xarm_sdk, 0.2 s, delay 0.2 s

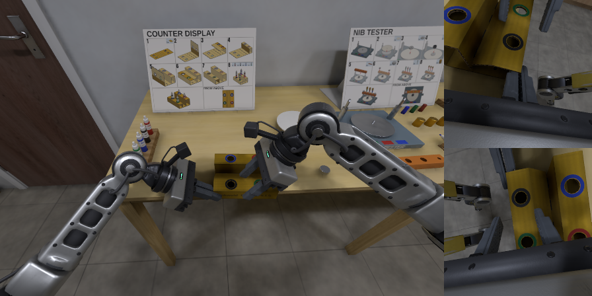R 373 -60 834, -1 50 -87, 100 5 2, 52. L 365 16 800, 3 -82 -57, -100 -4 0, 3. Base. Head 0 45. Camera 121 0 1206, 71 0 -70, 0 -100 0
right.set_servo_cartesian([373.2, -60.0, 834.3, 179.0, -30.0, 93.4])
right.set_gripper_position(398)
left.set_servo_cartesian([364.7, 16.0, 799.7, 179.9, -55.3, -87.8])
left.set_gripper_position(20)
base.move(0.0, 0.0, 0.0)
head.move(0.1, 44.7)

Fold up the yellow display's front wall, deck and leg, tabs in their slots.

right.set_servo_cartesian([370.0, -59.3, 847.3, 180.0, -29.8, 93.2])
right.set_gripper_position(388)
left.set_servo_cartesian([368.0, 16.7, 797.9, 179.6, -54.9, -86.4])
left.set_gripper_position(1)
